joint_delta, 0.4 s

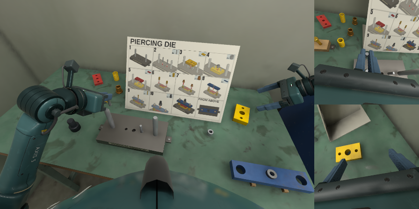R joints 39 49 -11 56 -93 90 -79, 540 -440 917, 31 61 -73, 89 -45 0, 110. L joints 13 26 -12 136 -153 85 12, 464 172 1007, 74 -29 -60, -36 -93 0, 9. Torso joints 418. Base. Head 0 47. Camera 109 0 1345, 68 0 -73, 0 -100 0

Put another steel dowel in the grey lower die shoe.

L398502434532468408468491 B500500500 E500500
